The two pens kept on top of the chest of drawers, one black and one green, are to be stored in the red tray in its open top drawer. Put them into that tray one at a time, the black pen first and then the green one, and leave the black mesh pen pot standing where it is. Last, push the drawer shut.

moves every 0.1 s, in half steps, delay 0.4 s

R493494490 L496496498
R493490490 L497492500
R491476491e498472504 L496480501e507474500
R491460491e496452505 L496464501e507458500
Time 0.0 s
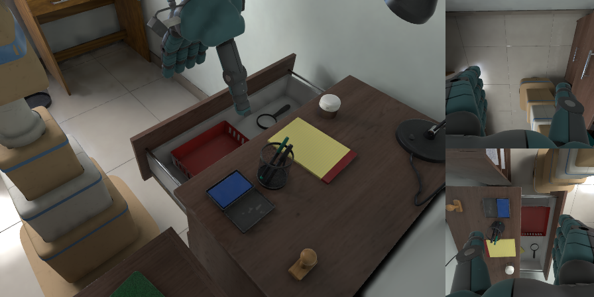C549 R494592377500600500436500576156t500404681i543593684m514593684r486593684l457593684e457507304 L440626555500600501565501424156t500597680i543407683m514407683r486407683l457407683e372585512

R490446490e497448502 L496448501e508446501
R490446490e498452501 L496448498e508446501
R492450489e497450502 L497450500e508448501
R492456489e496446505 L497458500e507450500
R493458490e496442508 L497460500e507452500
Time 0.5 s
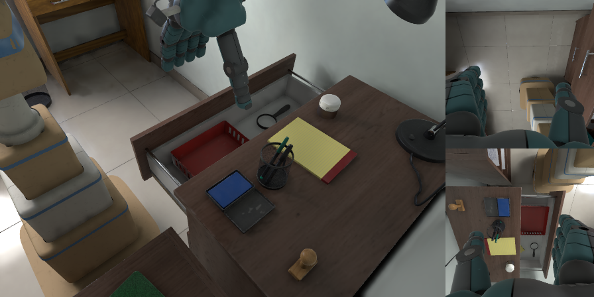C549 R494586377500600500436500576156t500404681i543593684m514593684r486593684l457593684e456501305 L440620556500600501565501424156t500597680i543407683m514407683r486407683l457407683e372581512

R491458491e496444508 L496460498e507454500
R491458491e498448507 L494460499e507454500
R490462490e497438512 L494466499e506454498
R490474490e494432519 L496478501e506462498
R491488491e497454517
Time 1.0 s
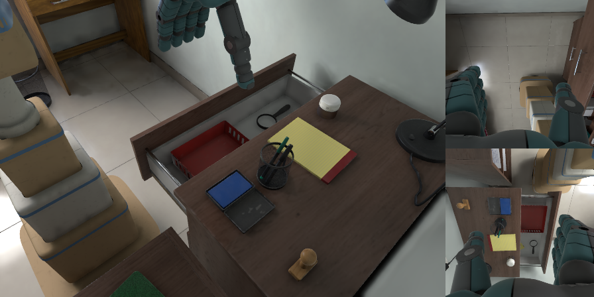C549 R494575377500600500436500576156t500404681i543593684m514593684r486593684l457593684e456489305 L440608555500600501565501424156t500597680i543407683m514407683r486407683l457407683e373570513

hold
hold
hold
hold
R511502495504504499500t500505500i500495500m500495500r500495500l500495500
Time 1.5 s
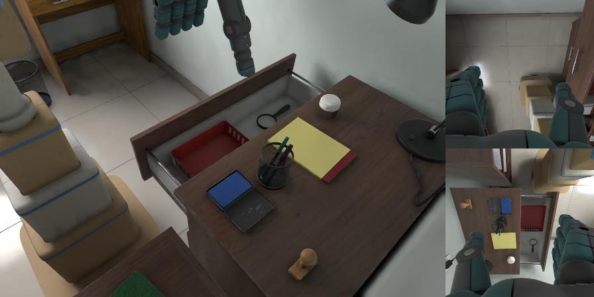C549 R493570377500600500436500576156t500404681i543593684m514593684r486593684l457593684e455477307 L440603556499600501565501424156t500597680i543407683m514407683r486407683l457407683e372562512

R532516496510510497500t500511500i500489500m500489500r500489500l500489500
R554530500515514494500t500511500i500489500m500489500r500489500l500489500
R571542502520518493500t500510499i500489500m500489500r500489500l500489500
R577550503520520490500t500509499i500489500m500489500r500489500l500489500
R578556505521520485500t500510499i500489499m500489499r500489499l500489499
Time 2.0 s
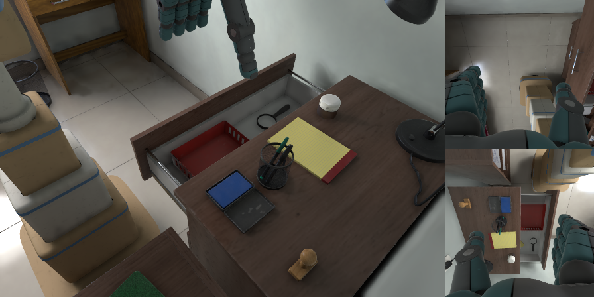C549 R496571377500600502437499578156t500406681i543590684m514590684r486590684l457590684e455475309 L440603555500600501565501424156t500597680i543407683m514407683r486407683l457407683e372562512

R572558504521522482500t500510499i500490499m500490499r500490499l500490499
R564558500522522479500t500510500i500489500m500489500r500489500l500489500
R554552495519522476500t500511500i500488500m500488500r500488500l500488500 L496496498
R543546488517522475500t500511500i500488500m500488500r500488500l500488500
R533536481516522474500t500511500i500488500m500488500r500488500l500488500
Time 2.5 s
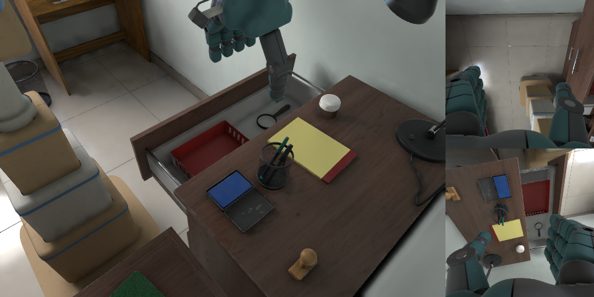C549 R517585379510598519451488586124t500422681i543572684m514572684r486572684l457572684e459467324 L440603556500600501565501424156t500597680i543407683m514407683r486407683l457407683e372562512

R522526479513522473500t500511500i500488500m500488500r500488500l500488500
R509512479509522476500t500511500i500488500m500488500r500488500l500488500
R501502474505520479500t500511500i500488500m500488500r500488500l500488500e506510501
R497496472503520480500t500511500i500488500m500488500r500488500l500488500e501512487
R492492466502522479500t500511500i500488500m500488500r500488500l500488500e499512481
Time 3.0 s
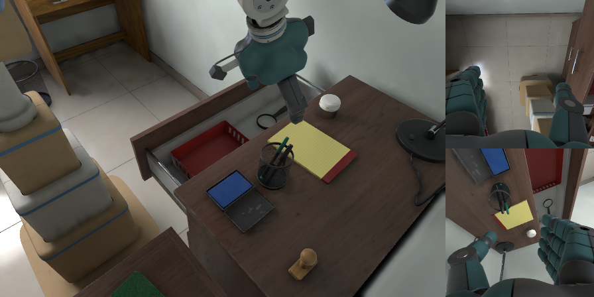C549 R532600378534589529466483592093t500436681i543555684m514555684r486555684l457555684e466471334 L440603555500600501565501424156t500597680i543407683m514407683r486407683l457407683e372562512

R490482460501526477500t500512500i500488500m500488500r500488500l500488500e496510474
R486476453502528479500t500512500i500488500m500488500r500488500l500488500e487514452
R482474451503526480500t500512500i500489500m500489500r500489500l500489500e481522437
R481474454504520482500t500512500i500495500m500495500r500495500l500495500e480528435
R483478460505518486500t500513500i500496500m500496500r500496500l500496500e477534435
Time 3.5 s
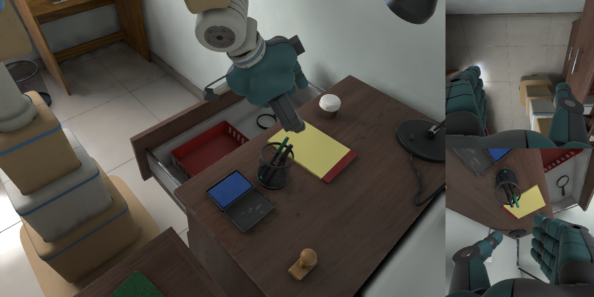C549 R534602371556579524482484597061t500450681i543537684m514537684r486537684l457537684e467475330 L440603556500600501565501424156t500597680i543407683m514407683r486407683l457407683e372562512

R485478466505516489500t500513500e465558414
R485484466506518488500t500507498i500495499m500495499r500495499l500495499e460572415
R486490461509522489500t500503500i500499500m500499500r500499500l500499500e466566436
R495492459509524489500t500504499i500499500m500499500r500499500l500499500e460584435
R504496468507522492500t500510497i500497499m500497499r500497499l500497499e448622429
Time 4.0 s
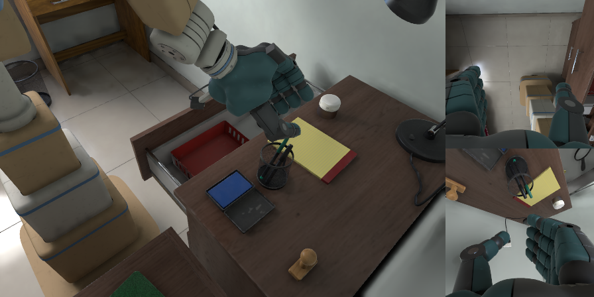C549 R531598360571569512500482598034t500465681i543525684m514525684r486525684l457525684e461484310 L440603555500600501565501424156t500597680i543407683m514407683r486407683l457407683e372562512

R507504475506520495500t500502500i500501500m500501500r500501500l500501500e448640442
R512512479506522495500e450664462
R518520484506528495500t500498501e453688487
R522526493505532496500
R528532504502532499500
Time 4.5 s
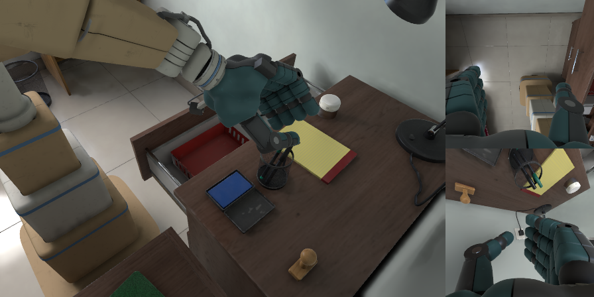C549 R531599351578563502518475595022t500474679i543522683m514522683r486522683l457522683e450506290 L440603556500600501565501424156t500597680i543407683m514407683r486407683l457407683e372562512

R529536513498534501500
R530538520498536504500
R529534526496534505500
R525530531495534506500
R519526533493534508500
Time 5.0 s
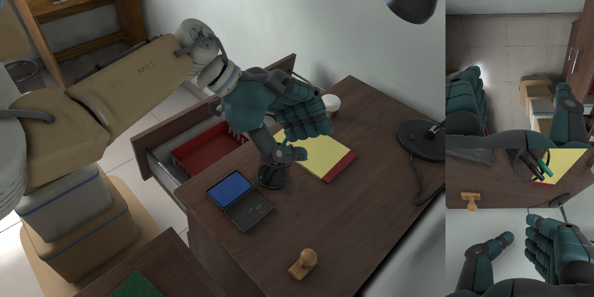C549 R538607349576562483543471586024t500474680i543524683m514524683r486524683l457524683e440551290 L440603555500600501565501424156t500597680i543407683m514407683r486407683l457407683e372562512

R516524535491534509500
R513522538489532508500
R509518543489532508500
R503514545487532509500
R499512546484530509500
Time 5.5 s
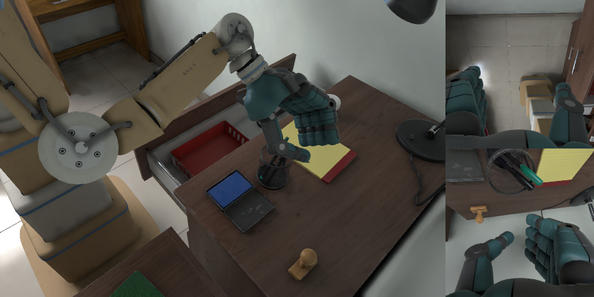C549 R545617357562567458569480569024t500474680i543524683m514524683r486524683l457524683e445583323 L440603556500600501565501424156t500597680i543407683m514407683r486407683l457407683e372562512

R493510548484530509500
R487506549484528509500
R483500545485524506500
R483498535488518507500
R485496521492510503500
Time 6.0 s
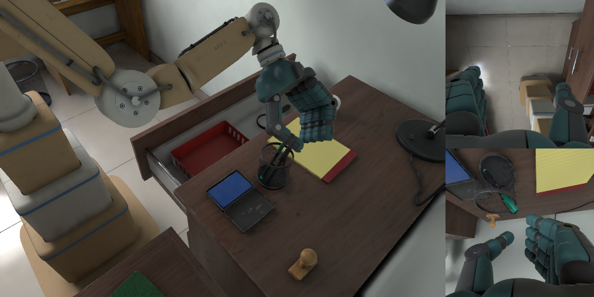C549 R546624369539565435588495548024t500474680i543524683m514524683r486524683l457524683e454587357 L440603556500600501565501424156t500597680i543407683m514407683r486407683l457407683e372562512

hold
R495496496500500500500
hold
R497496500
hold
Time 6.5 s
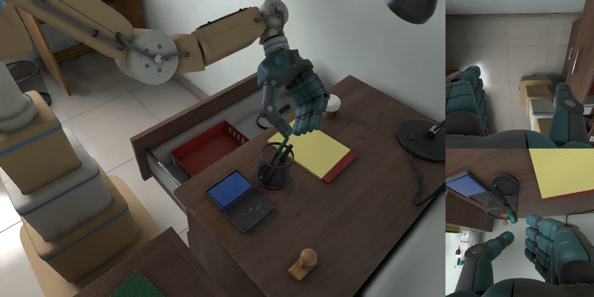C549 R543625379523559423594505532024t500474680i543524683m514524683r486524683l457524683e460580379 L440603556500600501565501424156t500597680i543407683m514407683r486407683l457407683e372563512

R496504495
R498520484
R499530478
R496528481
R492522486
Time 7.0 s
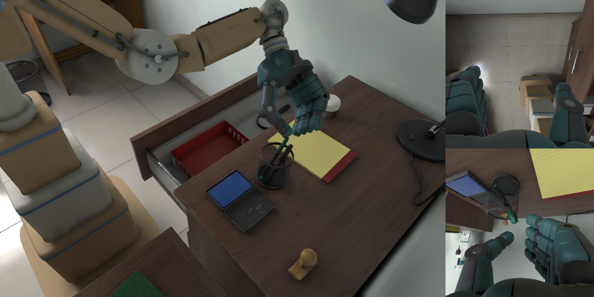C549 R543625379523559423594505533024t500474680i543524683m514524683r486524683l457524683e460580380 L440603556500600501565501424156t500597680i543407683m514407683r486407683l457407683e372563512

R489516491
R489508495
R493500498
hold
R496496498t500502500i500498500m500498500r500498500l500498500
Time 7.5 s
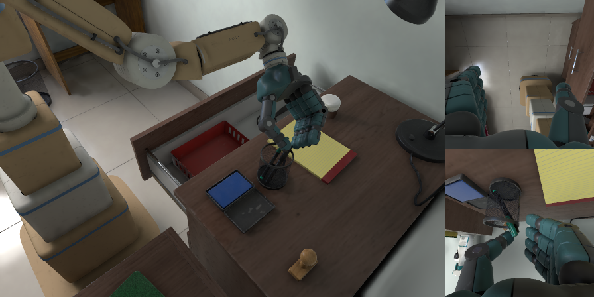C549 R543633374523559423594505532024t500474680i543524683m514524683r486524683l457524683e459581378 L440603555500600501565501424156t500597680i543407683m514407683r486407683l457407683e372563512

Rt500504500i500496500m500496500r500496500l500496500
Ri500496500m500496500r500496500l500496500
Rt500499500i500496500m500496500r500496500l500496500
Ri500496500m500496500r500496500l500496500
Ri500496500m500496500r500496500l500496500
Ri500496500m500496500r500496500l500496500
Ri500496500m500496500r500496500l500496500
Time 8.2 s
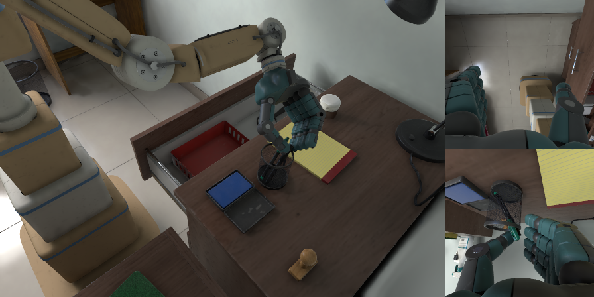C549 R542634374523559423594505533019t500476680i543521683m514521683r486521683l457521683e458582377 L440603556500600501565501424156t500597680i543407683m514407683r486407683l457407683e372563512

Ri500496500m500496500r500496500l500496500
Ri500496500m500496500r500496500l500496500
Ri500496500m500496500r500496500l500496500
Ri500496500m500496500r500496500l500496500
Ri500501500m500501500r500501500l500501500
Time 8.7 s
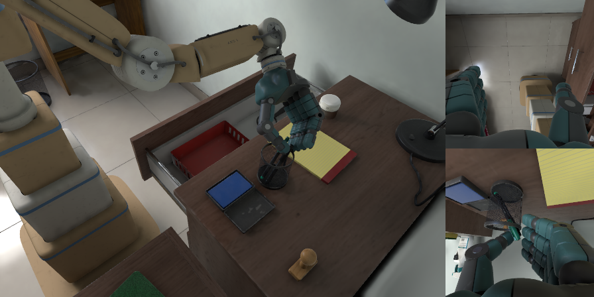C549 R542634374523559423594505533015t500474680i543515683m514515683r486515683l457515683e458582377 L440603556500600501565501424156t500597680i543407683m514407683r486407683l457407683e372563512

Rt500503500i500500499m500500499r500500499l500500499
Rt500506498i500499499m500499499r500499499l500499499
Rt500507498
hold
Rm500498500
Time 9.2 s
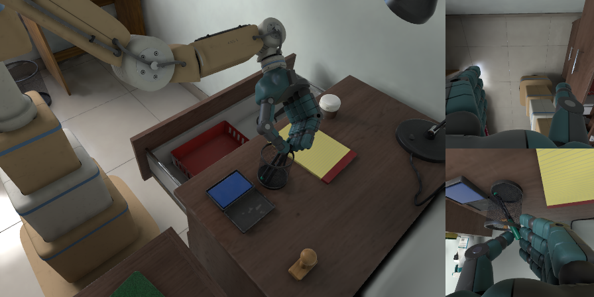C549 R542634374523559423594505533011t500473680i543510683m514510683r486510683l457510683e458582377 L440603556500600501565501424156t500597680i543407683m514407683r486407683l457407683e372563512

hold
Rm500497499
Ri500498499r500498499l500498499
hold
hold
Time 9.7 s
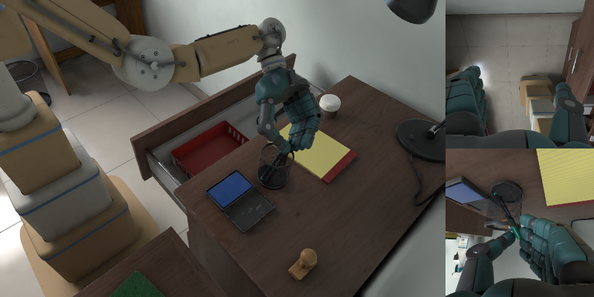C549 R542634374523559423594505533008t500477679i543511683m514511683r486511683l457511683e458582377 L440603556500600501565501424156t500597680i543407683m514407683r486407683l457407683e372563512

R494494499
R492490499i500498500r500498500l500498500
hold
R494492499502500499500
hold
R496496501500500500500
R497494500
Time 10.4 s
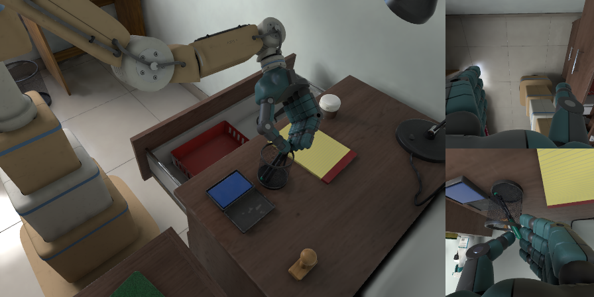C549 R542634374523559423594505533008t500477679i543510683m514510683r486510683l457510683e458582377 L440603556500600501565501424156t500597680i543407683m514407683r486407683l457407683e372563512

R501484504
R506468508
R513450515
R519438516498500501500
R523432518
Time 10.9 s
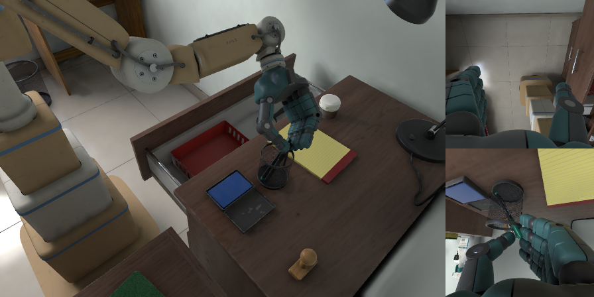C549 R541634374523560423594505533007t500477679i543510683m514510683r486510683l457510683e458583377 L440603556500600501565501424156t500597680i543407683m514407683r486407683l457407683e372563512

R521432519
R520432520
R521432519
R519438516
R515448514
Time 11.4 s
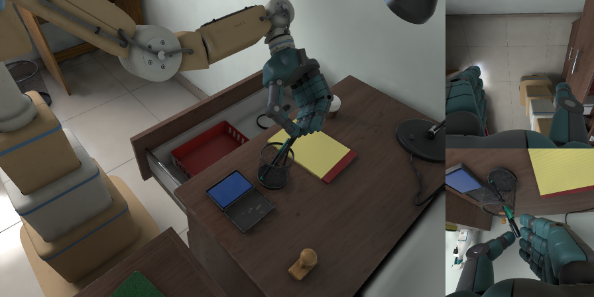C549 R546622378523559423594506533007t500477679i543510683m514510683r486510683l457510683e463577380 L440603556500600501565501424156t500597680i543407683m514407683r486407683l457407683e372563512

R506468508
hold
hold
hold
hold
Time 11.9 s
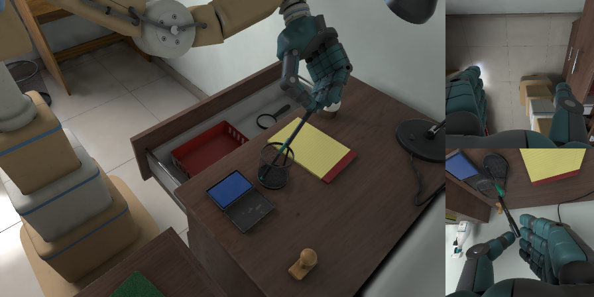C549 R553606383523559423594506533007t500477679i543510683m514510683r486510683l457510683e469568385 L440603556500600501565501424156t500597680i543407683m514407683r486407683l457407683e372563512

R495498506506502495500m500496498
R493502515515504489500
R491506521521508485500
R487510527524510482500
R487512529526512481500
R485516533529512482500
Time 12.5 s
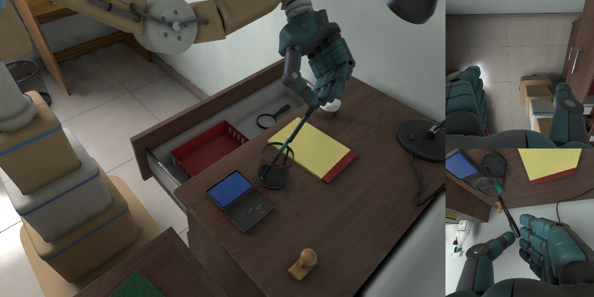C549 R553605384523560424595504532007t500477679i543510683m514510683r486510683l457510683e469567385 L440603555500600501565501424156t500597680i543407683m514407683r486407683l457407683e372563512

R483518535530514483500
R479520533529514486500
R476522532529516486500
R472524533531518488500
R469528532530518490500
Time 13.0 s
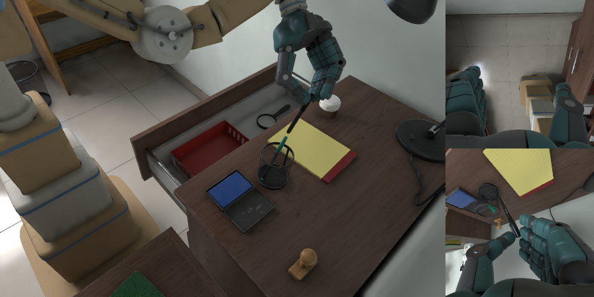C549 R551609392528572436596483522007t500477679i543510683m514510683r486510683l457510683e467571382 L440603556500600501565501424156t500597680i543407683m514407683r486407683l457407683e372563512

R466530532530518493500
R462532533528520494500
R459534532529522496500
R456538532529524499500
R452540530527524500500
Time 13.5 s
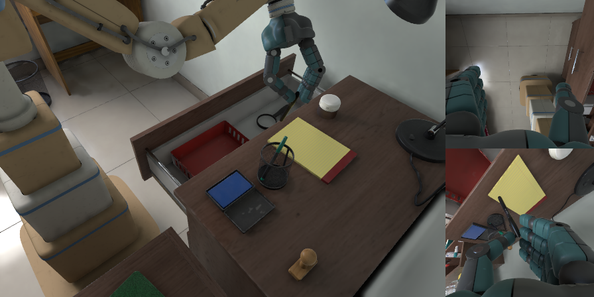C549 R546617401529584453595468500007t500477679i543510683m514510683r486510683l457510683e464576378 L440603556500600501565501424156t500597680i543407683m514407683r486407683l457407683e372563512

R450544529526524501500
R446548527525524504500
R442552525525526507500
R439554522523528508500
R435560520521528509500
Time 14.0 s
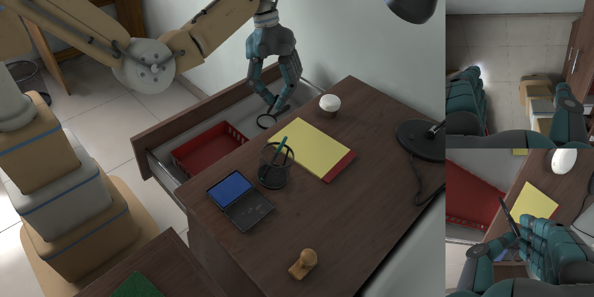C549 R535628410524593471590468471007t500477679i543510683m514510683r486510683l457510683e458583374 L440603556500600501565501424156t500597680i543407683m514407683r486407683l457407683e372563512

R434566518520528510500
R433572517518526511500
R435576513515524511500
R439580505511520509500
R442584502510518507500
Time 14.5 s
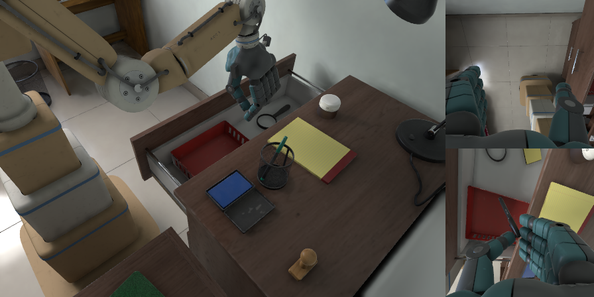C549 R520644417513598487581482444007t500477679i543510683m514510683r486510683l457510683e450590370 L440603556500600501565501424156t500597680i543407683m514407683r486407683l457407683e372563512

R452590498508512507500
R462588493505508504500
R475580489
R483566490
R491550491
